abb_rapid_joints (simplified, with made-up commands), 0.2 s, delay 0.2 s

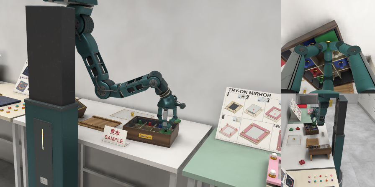R joints 83 20 95 22 -80 147, 177 -458 96, -1 -3 -100, -68 74 -2, 7, tips 0 -11 152, 10 6 152, -11 6 152. Torso joints 770. Base. Camera -971 -890 538, 87 44 -23, 46 -88 6
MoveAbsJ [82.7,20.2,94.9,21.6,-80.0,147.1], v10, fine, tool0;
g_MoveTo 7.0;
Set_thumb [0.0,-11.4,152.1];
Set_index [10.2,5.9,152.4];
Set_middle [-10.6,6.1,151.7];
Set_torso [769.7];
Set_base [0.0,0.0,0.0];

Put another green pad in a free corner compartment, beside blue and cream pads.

MoveAbsJ [82.9,19.8,93.1,21.9,-78.0,146.1], v40, fine, tool0;
g_MoveTo 0.0;
Set_thumb [0.0,-1.0,146.9];
Set_index [-4.0,-3.2,144.1];
Set_middle [2.5,-1.9,143.6];
